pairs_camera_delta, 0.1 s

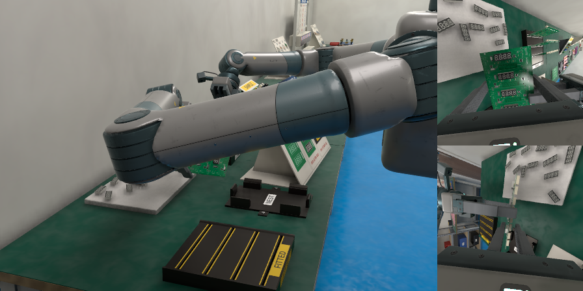R -15 -21 1267, -22 88 -43, 22 47 85, 27. L -70 21 1255, 22 47 86, 22 -88 43, 121. Base. Camera 516, 1 -95 -30

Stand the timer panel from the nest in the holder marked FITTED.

R: position x=+0 y=+0 z=+0 grip=-27 | L: position x=+0 y=+0 z=+0 grip=-21 | base forward=+0 left=+0 turn_left=+0.0
